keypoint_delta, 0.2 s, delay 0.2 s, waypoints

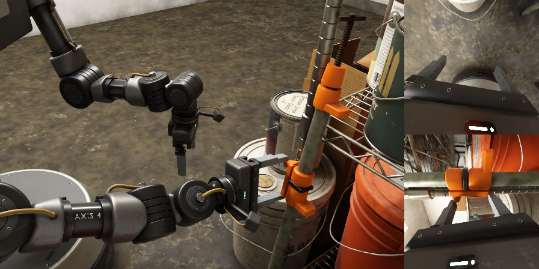R 159 511 567, 86 15 49, 0 96 -29, 73. L -40 647 799, 0 100 0, -17 0 -98, 110. Camera 1085, 0 58 81, 100 0 0

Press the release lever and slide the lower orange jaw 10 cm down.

R490569491501510496499494500 L501500500499500500499500500
